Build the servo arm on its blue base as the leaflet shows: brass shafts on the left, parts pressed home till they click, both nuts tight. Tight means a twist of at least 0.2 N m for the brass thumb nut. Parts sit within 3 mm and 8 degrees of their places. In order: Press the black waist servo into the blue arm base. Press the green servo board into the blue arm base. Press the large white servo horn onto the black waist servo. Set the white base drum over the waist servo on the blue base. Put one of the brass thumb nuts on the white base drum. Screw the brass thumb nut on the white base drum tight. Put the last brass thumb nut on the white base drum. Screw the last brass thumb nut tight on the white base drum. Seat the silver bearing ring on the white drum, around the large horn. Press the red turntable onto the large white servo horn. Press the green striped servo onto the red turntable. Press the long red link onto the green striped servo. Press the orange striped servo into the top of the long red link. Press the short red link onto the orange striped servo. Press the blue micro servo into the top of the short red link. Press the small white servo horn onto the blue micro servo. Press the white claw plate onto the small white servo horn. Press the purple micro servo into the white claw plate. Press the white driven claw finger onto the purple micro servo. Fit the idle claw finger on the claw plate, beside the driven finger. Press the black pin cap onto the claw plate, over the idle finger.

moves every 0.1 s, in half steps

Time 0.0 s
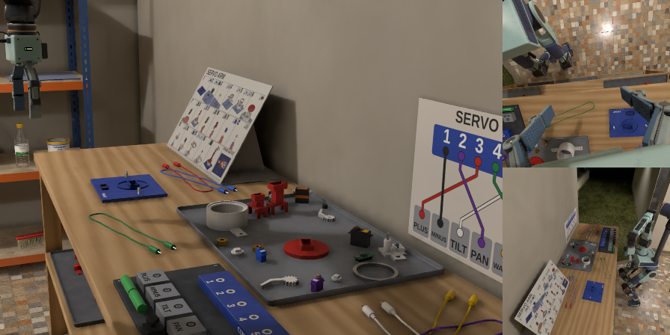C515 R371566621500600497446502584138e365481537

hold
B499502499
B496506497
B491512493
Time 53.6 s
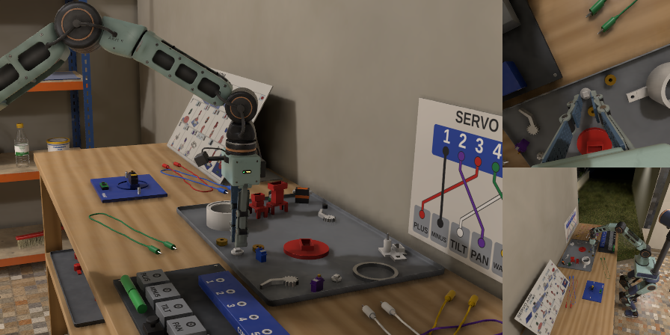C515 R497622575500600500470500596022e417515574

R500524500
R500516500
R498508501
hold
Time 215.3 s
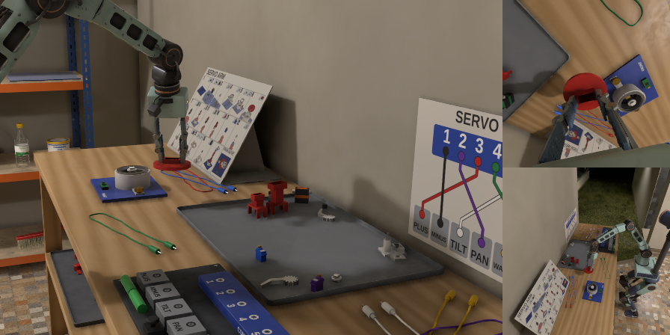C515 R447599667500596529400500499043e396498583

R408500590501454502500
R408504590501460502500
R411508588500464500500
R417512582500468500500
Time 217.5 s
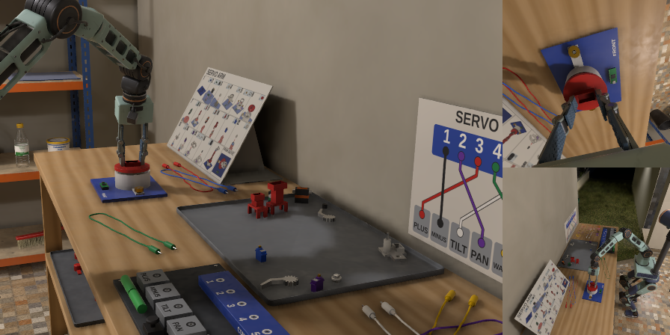C515 R417609697489596527407500462043e396509602

hold
R500508500
R500516500
R500522500
R500526500
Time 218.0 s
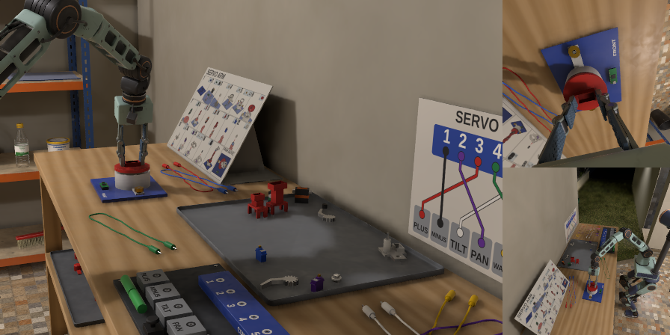C515 R417610697489595528407501462043e396509603

hold
hold
R500516500
R502508499
R502502499
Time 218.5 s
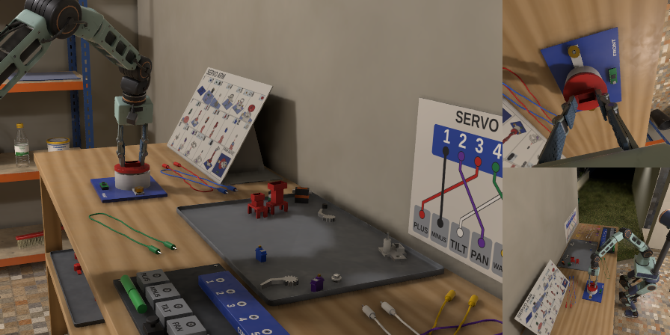C515 R417610697489596528407500462043e396509602

R502496499
R502494499
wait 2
R500498500500500500500
hold
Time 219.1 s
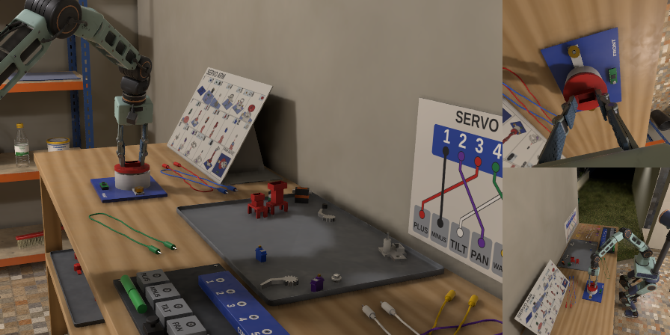C515 R417610697489596527407500462043e396509602

hold
hold
R500500500500500500510
hold
hold
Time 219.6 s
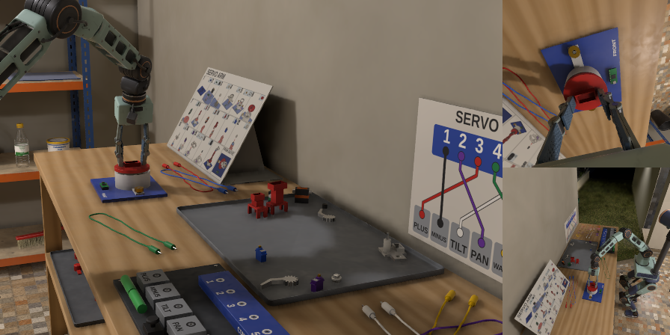C515 R417610697489596527407501462053e396509602

R500500500
R502492499
R507470496
R521456489497500499500
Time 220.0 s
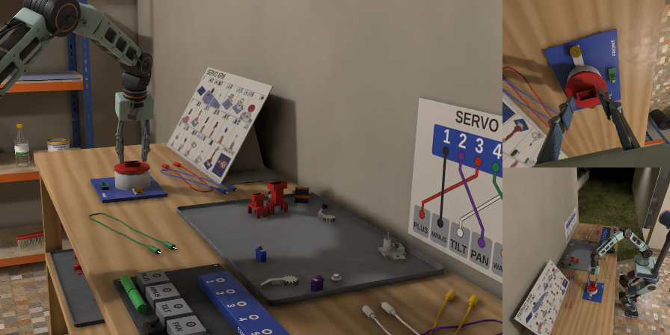C515 R418605696489596527407501462053e395508602

R548458474494496499500
R574470460488492496500
R595476449481488493500
R602482444476484489504
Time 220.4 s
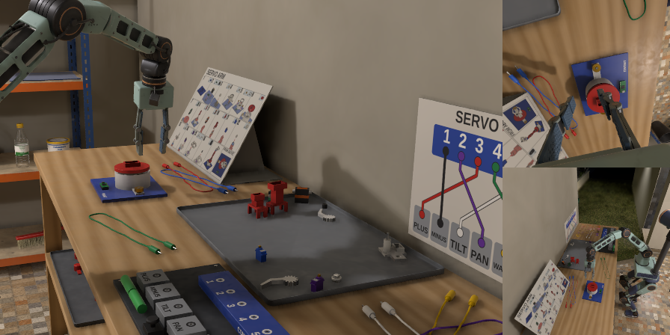C515 R435599687492598517410500456053e398510600

R607484441474480486500
R610486439471480485508
R607490441470478483500
R610492442470476479504
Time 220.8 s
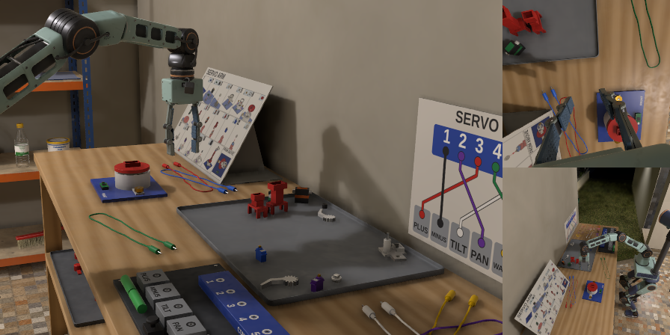C515 R459596674502600495418499442063e404520606

R610492442470476476500
R612492440471476473500
R612494440470476472500
R611496443473476472500
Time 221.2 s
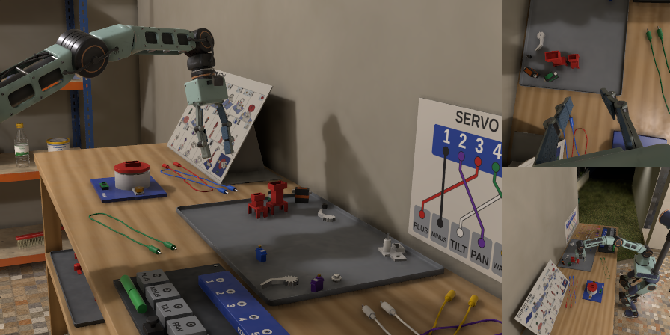C515 R483594661523595477430500429066e407531611

R613498442474476471500
R614500441476476470503
R613500442479478471500
R613504442480480472500
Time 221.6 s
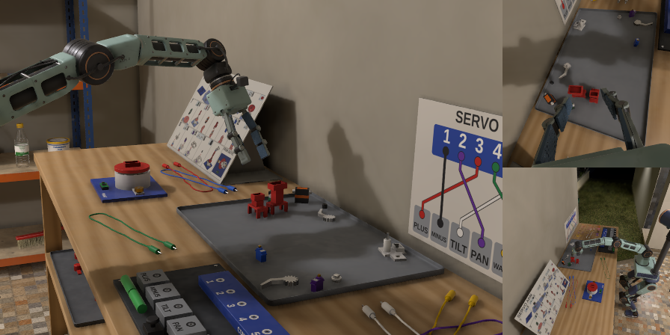C515 R507594648545583467442500419069e411535611

R609508444484480475500
R601512450489482479500
R585516458492488484500
R566522470495492489500
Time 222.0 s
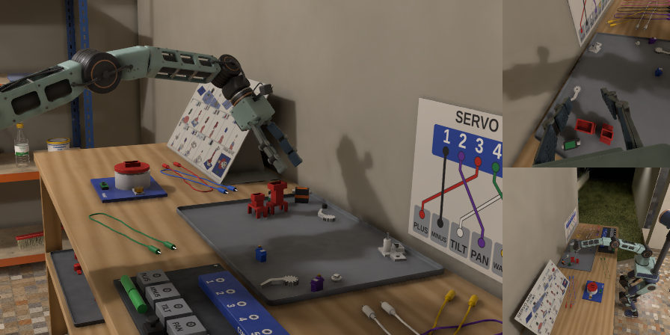C515 R526596637559573466450499413069e416540607

R541524483
R522520490500498496500
R510512496
hold
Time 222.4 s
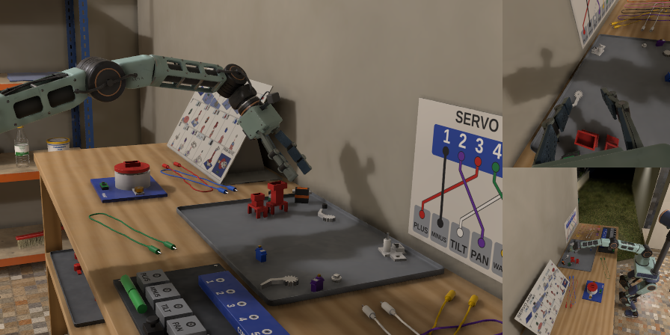C515 R531600635561572466451500413069e418544606

R501498502
hold
hold
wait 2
B500503500
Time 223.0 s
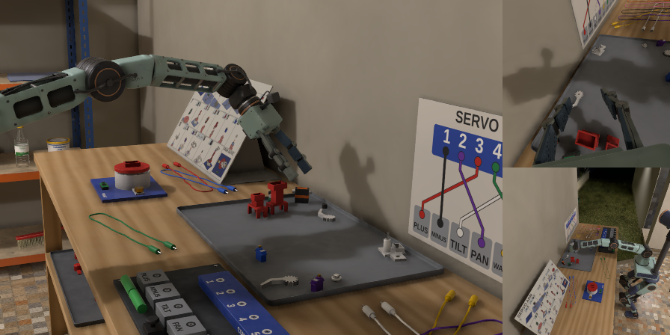C515 R531600635561572466451500413069e418544606

B500509500
B501516500
B501522500
B501528500
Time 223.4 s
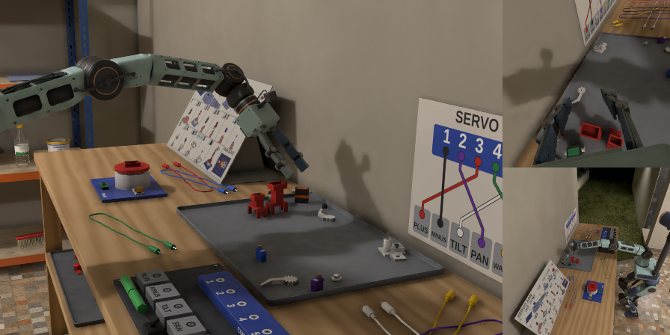C515 R529600641561572466451500413069e416544612

B501531500
B501533500
B501533500
B501532500
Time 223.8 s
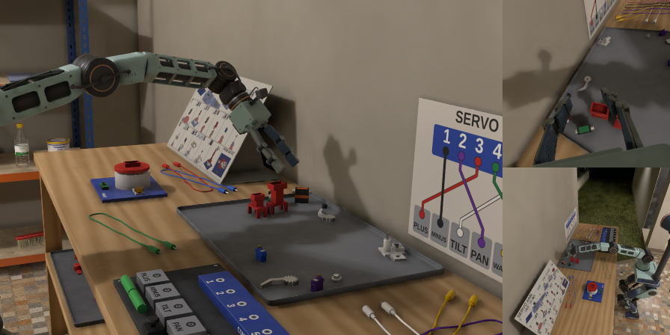C515 R523600654561572466451500413069e410544625

B501529500
B501524500
B501519500
B500512500
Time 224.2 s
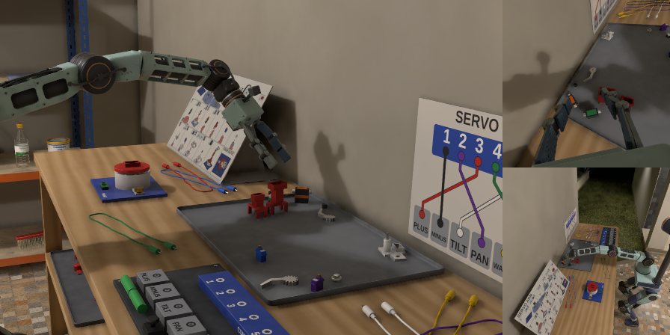C515 R519600664561572466451500413069e406544635

hold
hold
hold
hold
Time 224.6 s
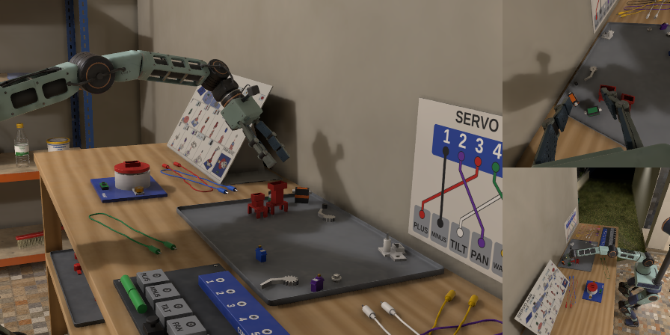C515 R519600665561572466451500413069e406544636

hold
hold
R500514500
R498526501
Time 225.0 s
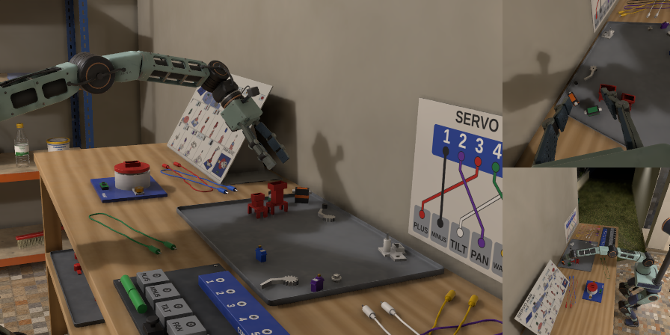C515 R518601665561572466451500413069e406544636

R498532501
R500530500
R500524500
R500516500
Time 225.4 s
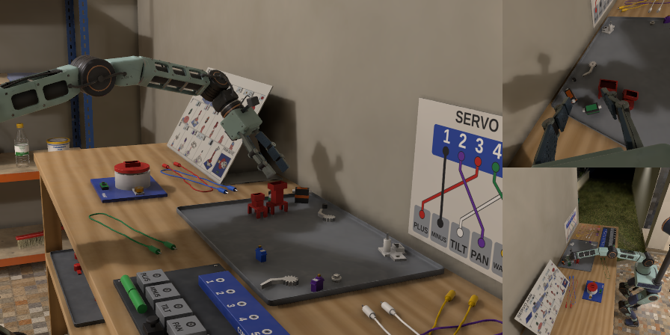C515 R518607665561572466451500413069e406546637

hold
hold
hold
R500512500
R499524498
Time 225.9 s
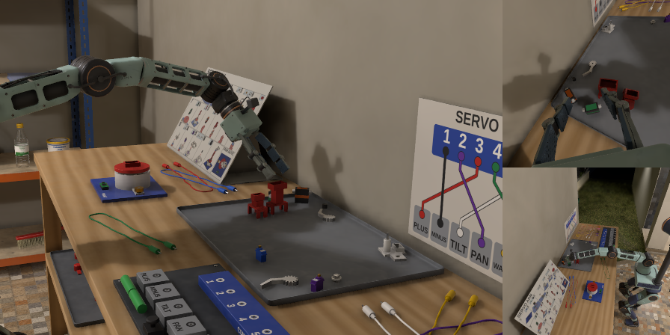C515 R518608665561572466451500413069e406546637

R499536498
R499538498
R501540497500502500500
R501540497
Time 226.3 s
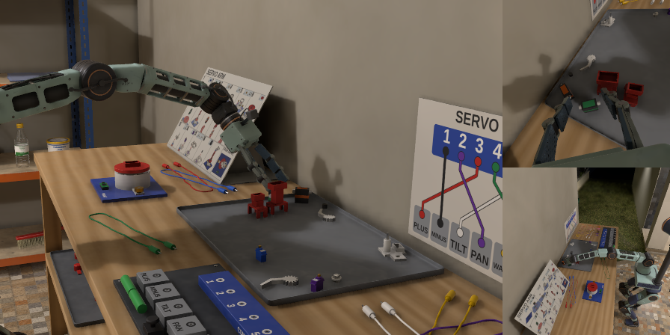C515 R518617665561572466451500413069e407550637

R500536500
R498528501
R500520500
R500514500
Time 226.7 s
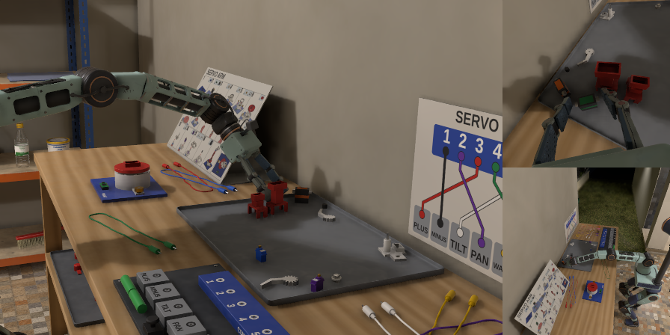C515 R518623665561572465450500413069e407553638

hold
hold
R500500500500500500460
R500500500500500500460
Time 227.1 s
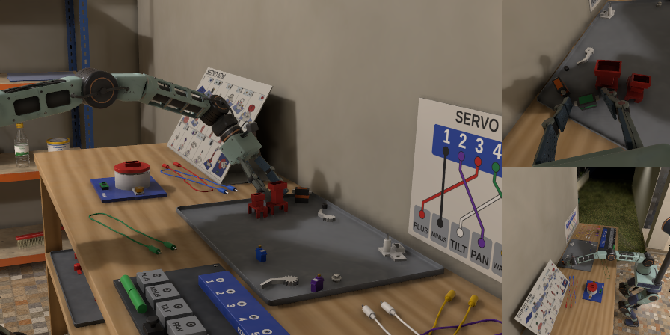C515 R518624665561572466450500413069e407554638

R500500500500500500460
R500500500500500500460
R500500500500500500460
R500500500500500500490
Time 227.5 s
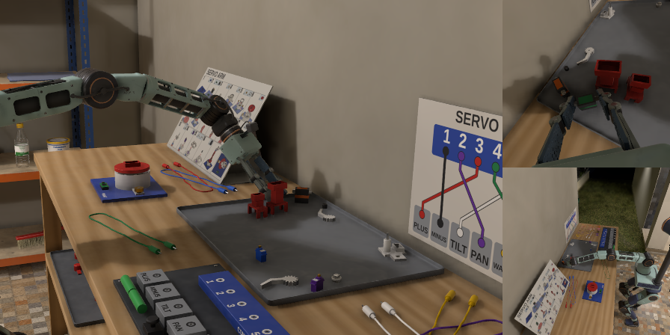C515 R518624665561572466450500413050e407554638

R500500500500500500490
R500500500500500500490
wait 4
R497480499
R490460495
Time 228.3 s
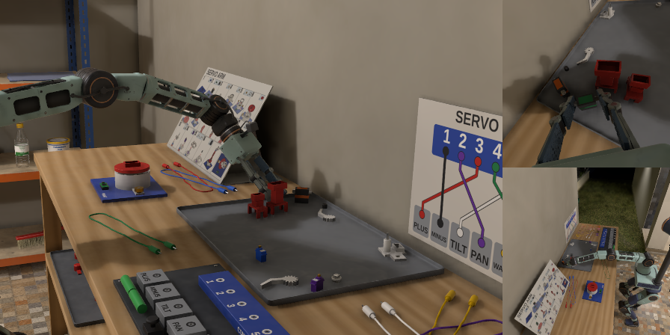C515 R518623665561572465450500413050e407552638

R466454484
R441468471
R418482460
R400494452
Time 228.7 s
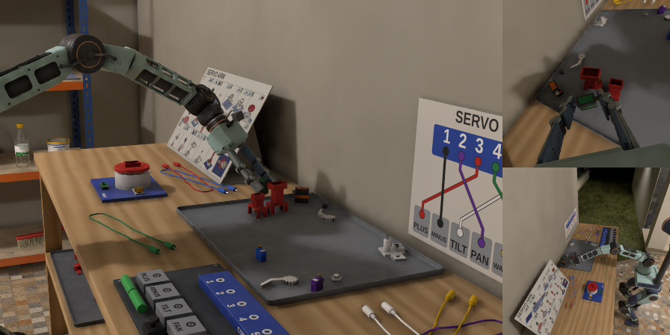C515 R507616659562571466451501413050e399530636

R402506451
R413516456
R435522468
R457524478
